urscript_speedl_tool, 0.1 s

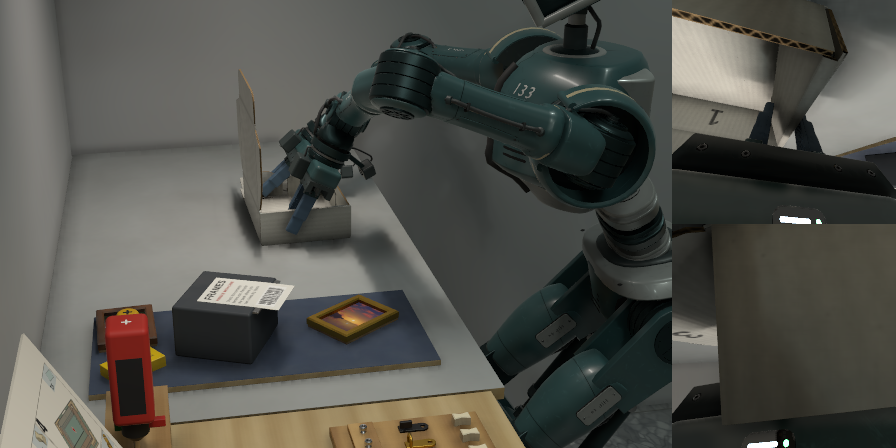R -141 682 1871, -74 66 -15, 19 0 -98, 2. L -83 669 1665, -47 88 -9, 19 1 -98, 29. Base. Camera 1505, 0 38 93, 100 1 0

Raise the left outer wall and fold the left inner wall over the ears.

speedl(in_tool([0.000, 0.000, 0.000, 0.00, 0.00, 0.00]), a=5) # right
rq_move(255) # right
speedl(in_tool([-0.010, 0.025, 0.027, 0.02, -0.62, 0.03]), a=5) # left
rq_move(207) # left
set_base([0.000, 0.000, 0.00])
